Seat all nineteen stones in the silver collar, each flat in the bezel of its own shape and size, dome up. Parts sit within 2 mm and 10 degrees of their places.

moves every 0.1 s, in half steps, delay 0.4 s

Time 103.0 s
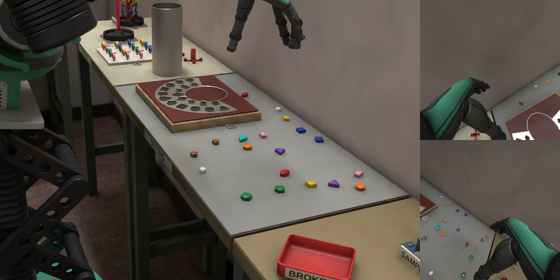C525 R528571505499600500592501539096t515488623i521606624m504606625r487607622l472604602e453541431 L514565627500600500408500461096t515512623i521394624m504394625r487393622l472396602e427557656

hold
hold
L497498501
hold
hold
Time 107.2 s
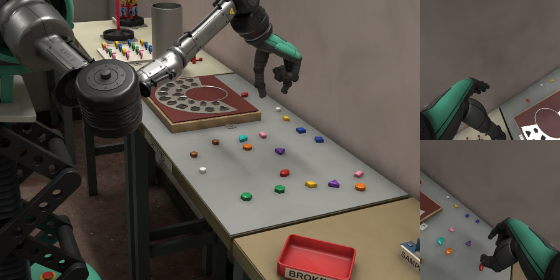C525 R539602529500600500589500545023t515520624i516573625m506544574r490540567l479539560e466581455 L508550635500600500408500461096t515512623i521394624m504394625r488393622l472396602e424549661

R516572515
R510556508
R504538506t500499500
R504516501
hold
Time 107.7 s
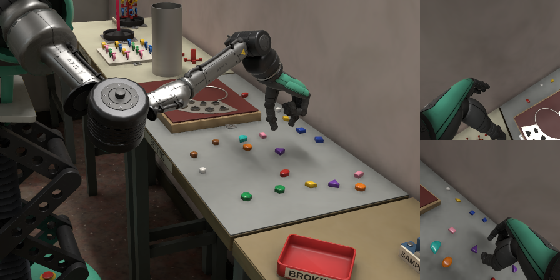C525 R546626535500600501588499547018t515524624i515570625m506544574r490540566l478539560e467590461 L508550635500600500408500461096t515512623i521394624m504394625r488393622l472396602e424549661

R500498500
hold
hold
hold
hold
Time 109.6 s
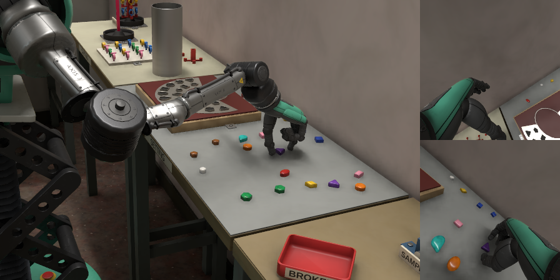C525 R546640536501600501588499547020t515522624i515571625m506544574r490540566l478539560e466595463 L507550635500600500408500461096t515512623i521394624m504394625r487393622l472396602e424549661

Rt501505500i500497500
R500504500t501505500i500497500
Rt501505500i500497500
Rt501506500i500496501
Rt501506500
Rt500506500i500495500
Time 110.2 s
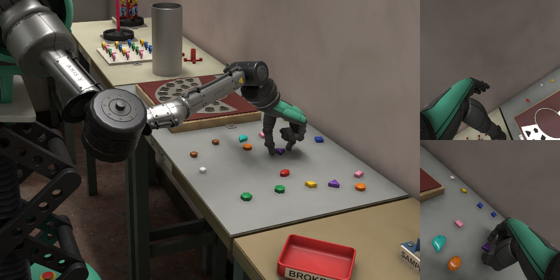C525 R546640536501600501588499547017t514524624i515568625m506544574r490540566l478539560e466595463 L507550635500600500408500461096t515512623i521394624m504394625r487393622l472396602e424549661

Rt500507499i500493499
Rt500507499i500493499
R499494504t500505499i500497499
R493476512500498500500t501507498i501496498m500500498r500500498l501500498
R482458534501494498500i501495498m500500497r500500497l501500497
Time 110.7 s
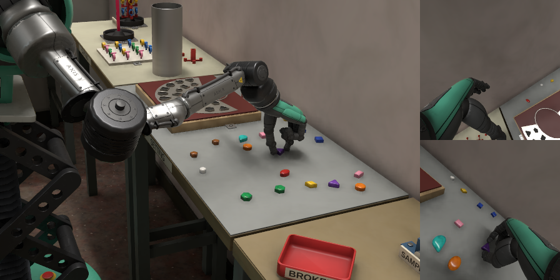C525 R546639536501600501588499547009t515529625i516563626m506544574r490540566l478539560e465595463 L507550635500600500408500461096t515512623i521394624m504394625r487393622l472396602e424549661

R466454564501492498500
R450462588500490500500m500500497r500500497l500500498e522508537
R445472601500488500500
R444478603500486500500m500500497r500501498l500501498
R444484605500486500500
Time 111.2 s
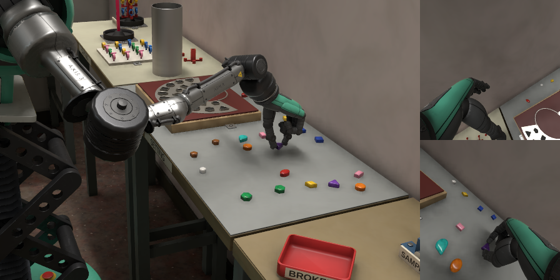C525 R544635539501600501587498549007t515531625i516561625m506544573r490540564l479539558e466594463 L508550635500600500408500461096t515512623i521394624m504394625r487393622l472396602e424549661

R444486605500488500500
R444488605500488500500
R442490604500486500500
R444490605500486500500
R444490605500488500500
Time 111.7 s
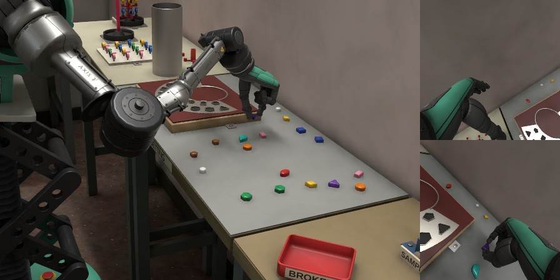C525 R531628564502600501582498557007t515531625i516561625m506544569r490541561l478540555e472598475 L508550635500600500408500461096t515512623i521394624m504394625r487393622l472396602e424549661

R444492605502488501500e513502582
R444492605502488501500
R444494603500488500500
R444494605500486500500
R444496605500486500500
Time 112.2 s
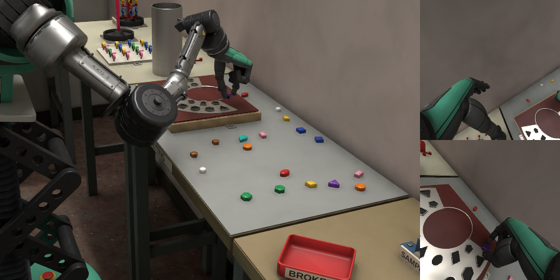C525 R517626591502600501575498566007t515531625i516561625m506544568r490541561l478540555e476603495 L508550635500600500408500461096t515512623i521394624m504394625r488393622l472396602e424549661

R444498603502488501500
R446502599502488501500
R454510585502490501500
R466518560501492498500
R481520533
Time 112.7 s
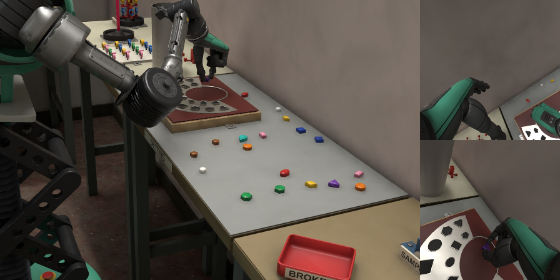C525 R502624617501600501567499574007t515531625i516561625m506544568r490541561l478540555e476602517 L508550635500600500408500461096t515512623i521394624m504394625r488393622l472396602e424549661

hold
R499502502
hold
hold
hold
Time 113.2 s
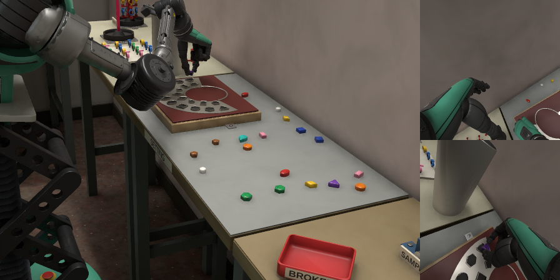C525 R492627636501600501561499579007t515531625i516561625m506544568r490541561l478540555e472600533 L508550635500600500408500461096t515512623i521394624m504394625r487393622l472396602e424549661

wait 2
R500510500
R500518500499502502500
R501522498
R500516500e501500496
hold
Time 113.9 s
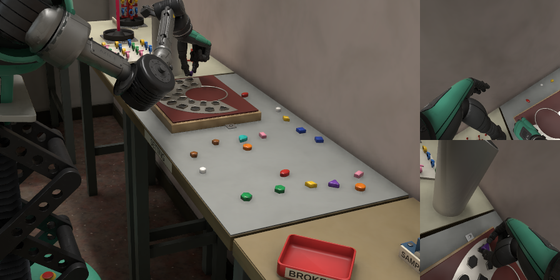C525 R492627636501600501561498579007t515531625i516561625m506544568r490541561l478540555e471601533 L508550635500600500408500461096t515512623i521394624m504394625r488393622l472396602e424549661

R500502500
hold
hold
Rt500504499i500496499
R500502500t500501500i500499500
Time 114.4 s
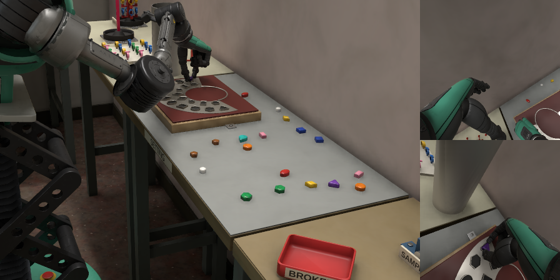C525 R492631636501600501562499579007t515531625i516561625m506544568r490541561l478540555e471601532 L508550635500600500408500461096t515512623i521394624m504394625r487393622l472396602e424549661

Rt500499500i500501500
Rt500499500i500501500
Rt500498500i500502500
R501496498t500497500i500503500
R511486489500504500500t500495500i499506500m500500501r500500501l500500501
R526474478502510501500i499506500m500500502r500500502l500500502
R551474458505520504500i499503500l501499503
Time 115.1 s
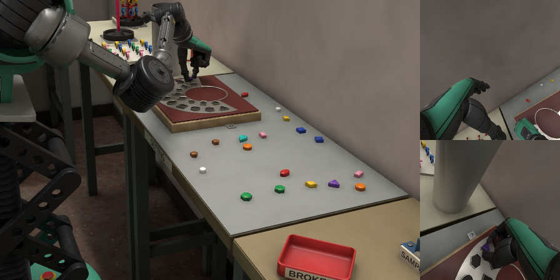C525 R492632636501600501562499579009t515530625i516562626m506544568r490541561l478540555e471601532 L508550635500600500408500461096t515512623i521394624m504394625r487393622l472396602e424549661

R572480438505526504500t501500500i500501500m500500502r500500502l501499503
R584488428506530507500m500500502r500500502
R587492427506532507500m500500502r500500502l500500502
R587496427507532505500m500500502r500500502
R587496427507532503500m500500502e514498454
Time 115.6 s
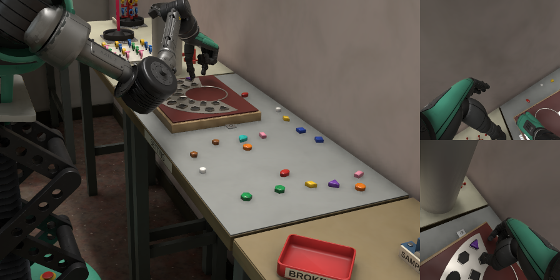C525 R497628632500600502567499574016t514525625i515569626m506544570r490541563l478540557e473601530 L508550635500600500408500461096t515512623i521394624m504394625r487393622l472396602e424549661

R587496427507532503500m500500502e513496456
R588498425507532505500e509494461
R585502426507532505500e508496464
R585504426507532503500
R585508426508532501500
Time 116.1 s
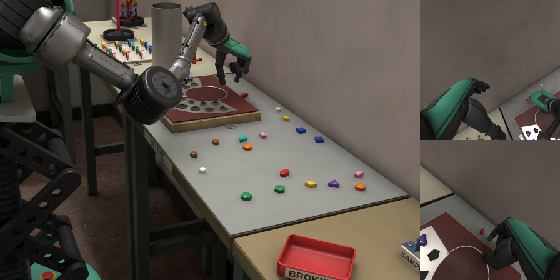C525 R521626612496599509586498551016t515525625i515569626m506544573r490541566l479539560e476602517 L508550635500600500408500461096t515512623i521394624m504394625r487393622l472396602e424549661

R584512428508532501500
R575524435506530500500
R564534446504524500500
R542538465504516500500
R520538482
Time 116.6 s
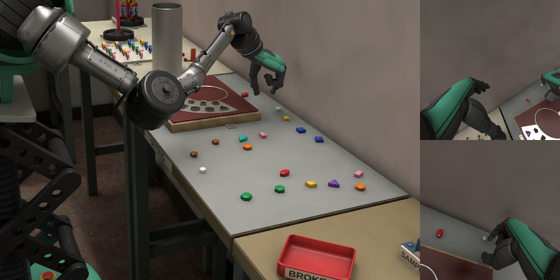C525 R543627594497598517597499525016t515525625i515569626m506544574r490541566l479539560e478601508 L508550635500600500408500461096t515512623i521394624m504394625r487393622l472396602e424549661

R504524495
hold
hold
hold
hold
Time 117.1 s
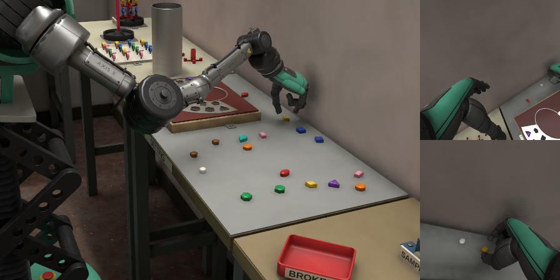C525 R555636584499598521599499510016t515525625i515569626m506544574r490541566l479539560e477602505 L508550635500600500408500461096t515512623i521394624m504394625r487393622l472396602e424549661

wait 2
R500512500t500506500i500494500
R498522499500498500500
R498524499i500494500
R500514500t500505500i501494500
R500508500t500505500i501494500
Ri501494500
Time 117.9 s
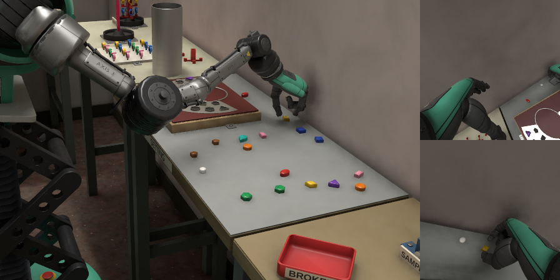C525 R555638584499598521599499510012t515528625i515566626m506544574r490541566l479539560e477602505 L508550635500600500408500461096t515512623i521394624m504394625r487393622l472396602e424549661

Rt499507500i500494500
Rt500504499i500497499
R500506500t500507498i500495498m500500498r500500498l500500498
R498488499i501496498m500500497r500500497
R493462502498496499500t500510497i501493498m500500497l501500497
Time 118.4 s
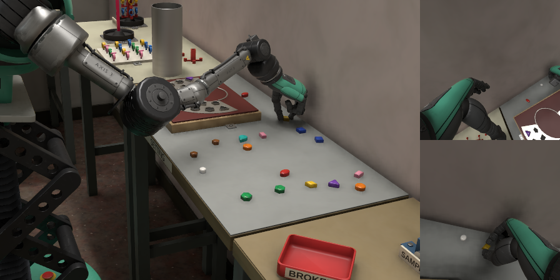C525 R555639584499598521599498511004t515532625i516558626m506544574r490541566l479539560e476603505 L507550635500600500408500461096t515512623i521394624m504394625r487393622l472396602e424549661

R470432510498486499500i501492498m500500497r500500497e511484483
R444422517500476500500
R420438524500466500500t501507499m500500498l500501498
R407464528500460500500
R404484531500458500500
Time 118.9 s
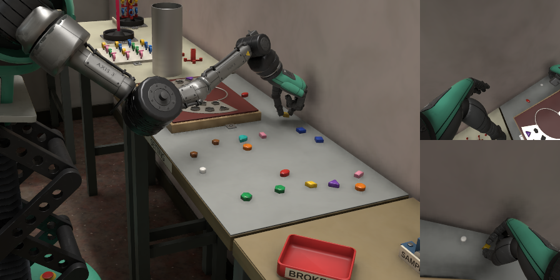C525 R554635584499598521599499513002t515534625i516558626m506544571r490541563l479539557e477603505 L508550635500600500408499461096t515512623i521394624m504394625r488393622l472396602e424549661

R404494531499458502500t501506498m500500499
R401500532499458502500t500503499
R402502530499458502500
R404504531500458500500
R404506531500458500500t500500501i500501501m500500506r500499505l500499505
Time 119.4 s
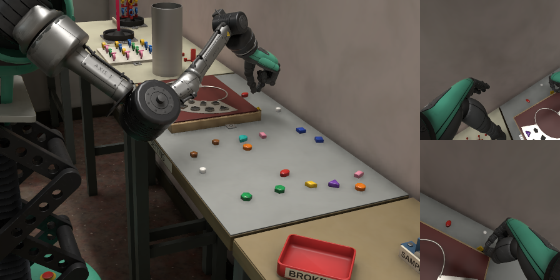C525 R535624590494598520592498539000t515539624i517552625m506544569r490541561l479540555e477603499 L508550635500600500408500461096t515512623i521394624m504394625r487393622l472396602e424549661

R404508531499458502500t500503501i500499501
R404508531499458502500t500504500m500500505r500500504
R407512530499458502500t501506498i501495498m500500501r500501500l501500500e496504505
R412512528500462500500t500506498i501494498m500500497r500501498l501500497
R446508517502476501500i501494498r500500497
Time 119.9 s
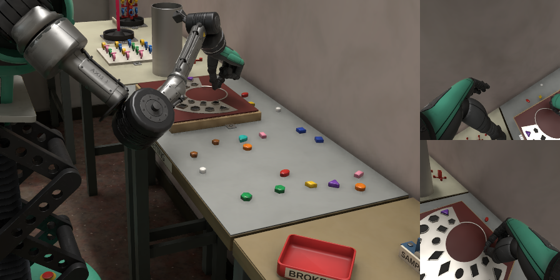C525 R508624598487598515570498572000t515539625i517553625m506544571r490540564l479539558e474606496 L508550635500600500408500461096t515512623i521394624m504394625r487393622l472396602e424549661

R477504508m500500497r500500497
Rm500500497r500500497l500501498
R500500500500500500500l500500499
R511494500499496497500t500503499i500497499m500500499r500501499l500500499
R527486502499488497500t500494500i499506501m500500502r500500502l500500502
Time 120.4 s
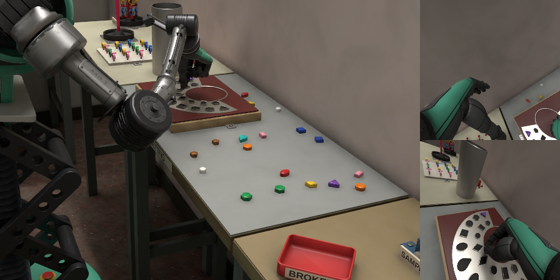C525 R489627604483598511546498589000t515541625i517552626m506544571r490540563l479539557e472607498 L507550635500600500408500461096t515512623i521394624m504394625r487393622l472396602e424549661

R550476505498480495500t500486499i499515500m500500505l500500503
R571474506497472490500t500485500i498517500l500500504
R585474508496466488500t500489500i499512499m500500502r500500502l500500502
R590478507496464488500m500500501
R587482508498464488500r500500502
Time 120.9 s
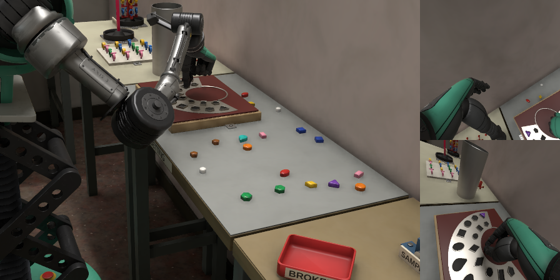C525 R492625604483598509541498591000t515538625i516554626m506544570r490541562l479539557e473606499 L507550635500600500408500461096t515512623i521394624m504394625r487393622l472396602e424549661

R588488507499464487500
R590500507499464487500
R590514507501464487500
R575540506503468488500
R557566503502476490500
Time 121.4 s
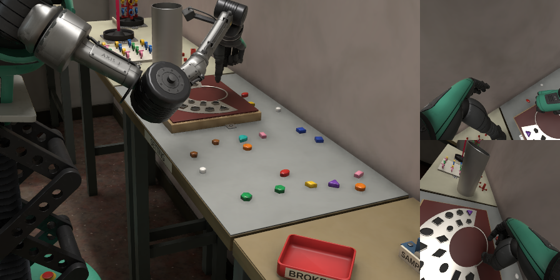C525 R511621606490599503515499599016t515525624i515569625m507544574r490540565l479539559e481596508 L508550635500600500408500461096t515512623i521394624m504394625r487393622l472396602e424549661

R534574501500488494500
R515560500500496496500
R504538500
hold
hold
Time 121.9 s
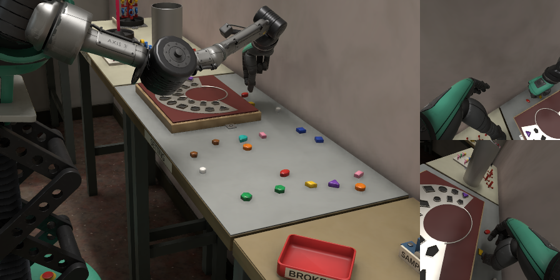C525 R531627608498600502486498599016t515525624i515569625m507544574r490540566l479539559e483588522 L508550635500600500408500461096t515512623i521394624m504394625r487393622l472396602e424549661

hold
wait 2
Rt500501500
hold
hold
R498504499500498500500
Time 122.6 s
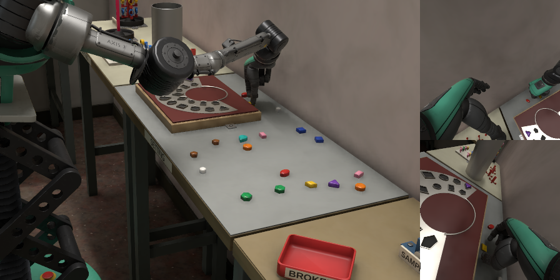C525 R533636608500600502484498599016t515525624i515569625m507544574r490540566l479539559e482589524 L508550635500600500408500461096t515512623i521394624m504394625r487393622l472396602e424549661

R498510499
R498510499500498500500
R498506499
hold
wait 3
R500504500t500503500i500499500
